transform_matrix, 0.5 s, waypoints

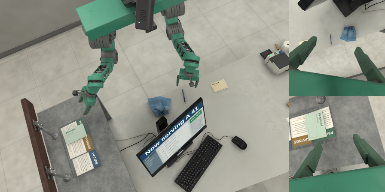R 257 -502 607, 0 -58 -81, -100 0 0, 82. L 366 141 519, 2 -9 -100, -54 -84 7, 104. Base. Camera 1012 -277 1963, -43 9 -90, 41 91 -11
right matrix: 0.000 -1.000 0.002 0.257 -0.811 -0.002 -0.585 -0.502 0.585 -0.002 -0.811 0.607; gripper: 0.082
left matrix: 0.844 -0.536 0.022 0.366 -0.532 -0.842 -0.094 0.141 0.069 0.068 -0.995 0.519; gripper: 0.104
base: 0.000 0.000 0.000

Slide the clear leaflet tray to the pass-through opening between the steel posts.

right matrix: -0.001 -1.000 0.004 0.256 -0.814 -0.002 -0.581 -0.495 0.581 -0.004 -0.814 0.609; gripper: 0.104
left matrix: 0.844 -0.536 0.023 0.366 -0.531 -0.842 -0.096 0.141 0.071 0.069 -0.995 0.520
base: 0.000 -0.001 0.000
